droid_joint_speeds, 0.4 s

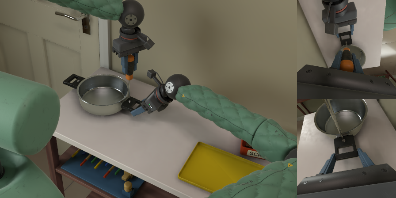R joints 87 31 -96 102 -74 44 -30, 753 107 46, -2 68 -73, 100 3 0, 66. L joints -51 145 52 106 117 -71 122, 752 154 204, 0 1 -100, -92 40 0, 28. Torso joints 546. Base. Camera -202 -455 972, 68 38 -62, 51 -86 4

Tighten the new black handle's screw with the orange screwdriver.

[0.00, 0.00, 0.00, 0.00, 0.00, 0.00, 0.00, 0.49, -0.19, -0.09, 0.25, -0.02, -0.15, -0.16, -1.89, 1.00, 0.002, 0.000, 0.000, 0.000]
